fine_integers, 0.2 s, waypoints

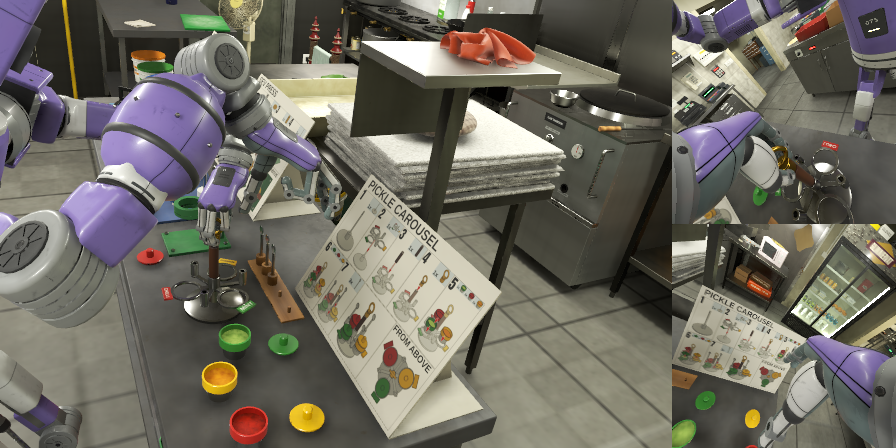R 541 -196 363, 0 0 -100, 100 0 0, 96, tips 15 -12 123, 23 106 124, 6 106 125, -10 40 66. L 435 47 167, 0 -3 -100, 38 92 -3, 14, tips 15 -32 124, 24 -62 125, 6 -61 124, -10 -43 56. Base. Camera 454 -907 748, 19 85 -49, 98 -16 11
54067,-19569,36327,-22194,-22216,68,9600,1504,-1229,12298,2323,10553,12429,611,10632,12533,-1000,4028,6612,43481,4691,16702,6085,30744,-439,1361,1524,-3247,12356,2360,-6159,12493,625,-6058,12415,-1030,-4291,5582,0,0,0

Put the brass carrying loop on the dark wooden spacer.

54057,-19583,36338,-22188,-22214,57,9600,1492,-1200,12307,2262,10564,12424,544,10632,12533,-1006,4020,6626,43417,4625,16663,8496,30208,-299,0,1519,-4253,12059,2250,-5612,12349,601,-5723,12297,-1028,-4294,5574,-10,-26,-1
